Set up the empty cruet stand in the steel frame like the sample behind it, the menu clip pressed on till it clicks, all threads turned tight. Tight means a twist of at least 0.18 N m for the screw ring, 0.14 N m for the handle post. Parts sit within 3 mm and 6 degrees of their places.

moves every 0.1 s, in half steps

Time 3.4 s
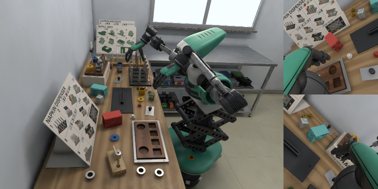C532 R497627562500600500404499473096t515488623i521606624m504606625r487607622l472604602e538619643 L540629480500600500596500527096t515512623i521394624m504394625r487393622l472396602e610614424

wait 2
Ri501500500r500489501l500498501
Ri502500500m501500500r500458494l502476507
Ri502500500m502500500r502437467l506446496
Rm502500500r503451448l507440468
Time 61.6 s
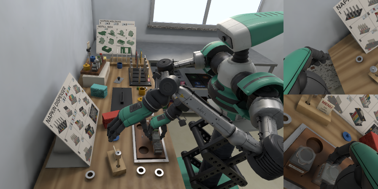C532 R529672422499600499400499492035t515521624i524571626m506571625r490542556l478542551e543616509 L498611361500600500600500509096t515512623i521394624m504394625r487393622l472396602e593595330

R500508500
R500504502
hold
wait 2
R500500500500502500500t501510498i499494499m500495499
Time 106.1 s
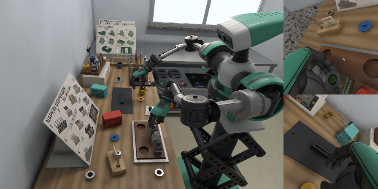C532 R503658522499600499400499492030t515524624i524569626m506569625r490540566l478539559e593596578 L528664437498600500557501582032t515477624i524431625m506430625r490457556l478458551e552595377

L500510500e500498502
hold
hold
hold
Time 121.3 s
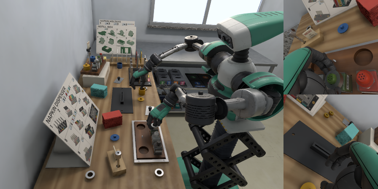C532 R503658522499600499400499492030t515524624i524569626m506569625r490540566l478539559e593596578 L528667437501600499589500545031t515477624i524431625m506431625r490460562l479461557e554589372

L502500500502604500500t503467489i498518495m500517494r500500497l500500498
L502498500502604500500t503463486i498520494m500518493r500500497l500500498
L502500500500602500500t504461484i497521493m500519492l500500498e552476422
L502500500502602502500r500499497l500499498
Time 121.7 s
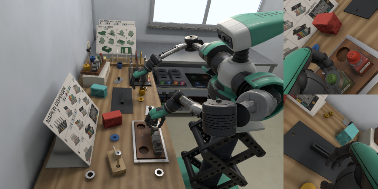C532 R503658522499600499400499492030t515524624i524569626m506569625r490540566l478539559e593596578 L528667437501600498596499473030t515477624i524431625m507431625r490460559l479460554e563584355

L502500500502602500500l500499498e544468454
L502502498502602498500l500499498
Re498498500 L500500498502584500500r500499498e511440507
L500500500502560500500
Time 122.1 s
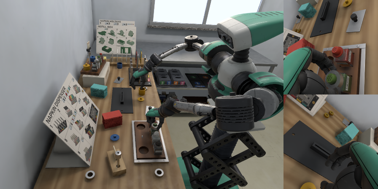C532 R503658522499600499400499492030t515524624i524569626m506569625r490540566l478539559e593596578 L529667437500600499565499424031t515476624i524431625m507431625r490459557l478459552e569575350

L500500500502542500500
L498500498500536500500r499498499l500499499e493468525
L498500498500536500500
Re500500500 L498500500500542500500e503568465
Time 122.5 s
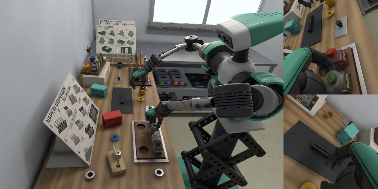C532 R503658522499600499400499492030t515524624i524569626m506569625r490540566l478539559e593596578 L528667437500600499537499407031t515477624i524431625m507431625r490457556l478458551e568569355

L500500500500554500500e507612451
L500500498502566500500e503616465
L500500498502576500500
L500502500500590500500
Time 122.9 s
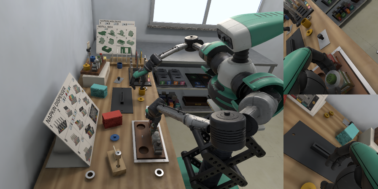C532 R503658522499600499400499492030t515524624i524569626m506569625r490540566l478539559e593596578 L529667437500600500490500401030t515476624i524431625m507431625r490457556l478458551e568589348

L500502502500590500500e464538543
L500502502502570500500
L500500500500550500500
L500500500500542500500
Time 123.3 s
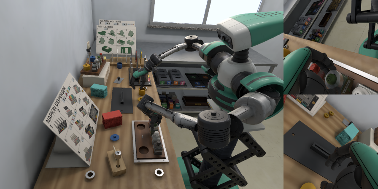C532 R503658522499600499400499492030t515524624i524569626m506569625r490540566l478539559e593596578 L528667437500600500446500416030t515476624i524431625m507431625r490457556l478458551e562595356

L500502500498540500500
L500502500498538500500e482500531
L500502500500538500500
L500502500500538500500
